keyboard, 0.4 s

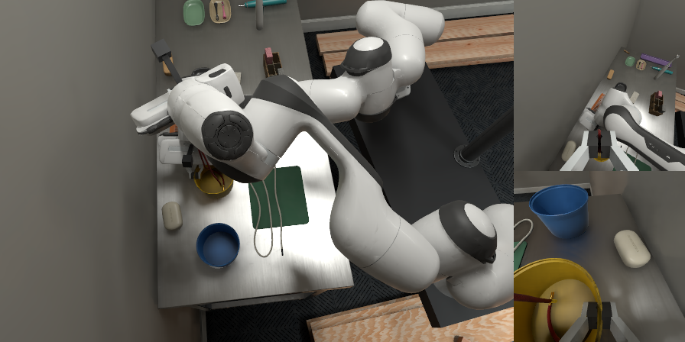R -196 1023 408, -2 63 -78, -100 1 3, 4. L -164 613 421, -43 60 67, 84 -1 54, 3. Camera 1087, -1 93 38, 100 1 0

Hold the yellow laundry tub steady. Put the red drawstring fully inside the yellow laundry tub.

R> a1 w2 x4 L> d5 f20 w1 x3
